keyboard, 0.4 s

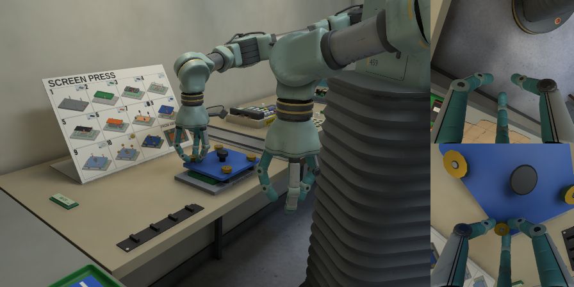R -60 372 932, 0 100 0, -19 0 -98, 23, tips 0 -21 147, 16 9 147, -11 15 145. L 131 307 571, 0 100 0, 90 0 44, 36, tips 0 26 146, 23 -13 147, -23 -13 147. Base. Camera 1229, 0 34 94, 100 0 0

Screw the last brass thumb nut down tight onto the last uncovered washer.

R> r1 z21 thumb 0 -13 0 index 14 8 -1 middle -15 5 1
